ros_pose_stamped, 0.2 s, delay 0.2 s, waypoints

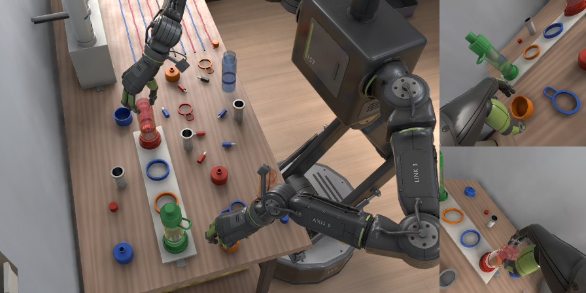R 537 -186 181, 0 -1 -100, 98 18 0, 30, tips 18 25 124, 23 69 125, 6 70 125, -10 43 56, -22 42 50. L 463 219 52, -1 0 -100, -94 34 1, 66, tips 15 -6 124, 24 -87 126, 6 -87 125, -10 -40 66, -21 -39 60. Base. Camera 700 644 1120, -25 -53 -81, -90 43 0
right_pose: {position: {x: 0.5368, y: -0.1862, z: 0.1809}, orientation: {x: 0.641, y: 0.767, z: -0.001, w: 0.004}}
right_gripper: {position: 0.0298}
right_thumb: {thumb_x: 0.0179, thumb_y: 0.0245, thumb_z: 0.1243}
right_index: {index_x: 0.0234, index_y: 0.0690, index_z: 0.1254}
right_middle: {middle_x: 0.0060, middle_y: 0.0696, middle_z: 0.1249}
right_ring: {ring_x: -0.0101, ring_y: 0.0430, ring_z: 0.0556}
right_little: {little_x: -0.0219, little_y: 0.0420, little_z: 0.0504}
left_pose: {position: {x: 0.4628, y: 0.2187, z: 0.0518}, orientation: {x: 0.574, y: -0.819, z: -0.003, w: 0.002}}
left_gripper: {position: 0.0656}
left_thumb: {thumb_x: 0.0150, thumb_y: -0.0065, thumb_z: 0.1245}
left_index: {index_x: 0.0237, index_y: -0.0869, index_z: 0.1257}
left_middle: {middle_x: 0.0060, middle_y: -0.0873, middle_z: 0.1253}
left_ring: {ring_x: -0.0101, ring_y: -0.0404, ring_z: 0.0658}
left_little: {little_x: -0.0214, little_y: -0.0391, little_z: 0.0598}
base: {forward: 0.0000, left: 0.0000, turn_left: 0.000}

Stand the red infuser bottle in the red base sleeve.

right_pose: {position: {x: 0.5350, y: -0.1873, z: 0.1418}, orientation: {x: 0.642, y: 0.767, z: 0.000, w: 0.000}}
right_gripper: {position: 0.0149}
right_thumb: {thumb_x: 0.0192, thumb_y: 0.0592, thumb_z: 0.1104}
right_index: {index_x: 0.0220, index_y: 0.0509, index_z: 0.1195}
right_middle: {middle_x: 0.0060, middle_y: 0.0534, middle_z: 0.1180}
right_ring: {ring_x: -0.0102, ring_y: 0.0433, ring_z: 0.0555}
right_little: {little_x: -0.0215, little_y: 0.0419, little_z: 0.0504}
left_pose: {position: {x: 0.4627, y: 0.2184, z: 0.0517}, orientation: {x: 0.574, y: -0.819, z: -0.003, w: 0.002}}
left_gripper: {position: 0.0662}
left_thumb: {thumb_x: 0.0152, thumb_y: -0.0059, thumb_z: 0.1244}
left_index: {index_x: 0.0238, index_y: -0.0862, index_z: 0.1257}
left_middle: {middle_x: 0.0063, middle_y: -0.0865, middle_z: 0.1253}
left_ring: {ring_x: -0.0101, ring_y: -0.0404, ring_z: 0.0657}
left_little: {little_x: -0.0211, little_y: -0.0394, little_z: 0.0597}
base: {forward: -0.0003, left: -0.0002, turn_left: 0.000}
